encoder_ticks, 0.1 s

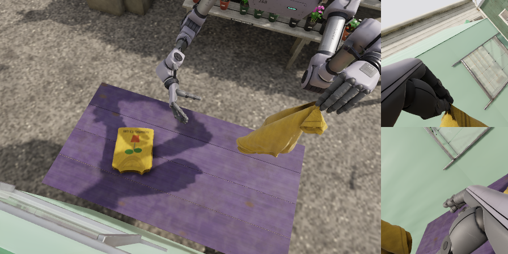R joints 6 26 106 82 -44 33, 560 -209 240, 17 97 -17, 98 -18 0, 96, tips 15 -12 123, 26 105 124, 5 106 125, -16 106 122, -40 102 103. L joints 56 1 116 30 -92 -4, 619 163 600, 61 -35 -71, -62 36 -70, 0, tips 12 -45 124, 21 -51 126, 5 -50 127, -11 -47 122, -28 -49 110. Torso joints 510. Base. Camera 1029 -64 1138, -39 -12 -91, -33 94 1
2116,2346,3250,2985,1542,2427,96,15,-12,123,26,105,124,5,106,125,-16,106,122,-40,102,103,2687,2054,3372,2391,1005,2008,0,12,-45,124,21,-51,126,5,-50,127,-11,-47,122,-28,-49,110,510,0,0,2048

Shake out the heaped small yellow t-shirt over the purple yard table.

2116,2354,3248,2992,1544,2425,96,15,-12,123,26,105,124,5,106,125,-16,106,122,-40,102,103,2687,2048,3372,2386,1005,2007,1,21,-82,102,19,-26,113,5,-35,118,-11,-48,122,-29,-50,110,510,0,21,2048
